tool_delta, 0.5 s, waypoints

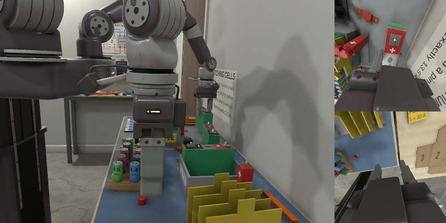R -20 169 328, 0 100 0, 10 0 -99, 54. L 178 239 1089, 0 100 0, 99 0 14, 39. Base. Camera 349, 1 21 98, 100 -3 0

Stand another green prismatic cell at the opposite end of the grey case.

R498501500500500500500 L481498379499500500490 B500500500
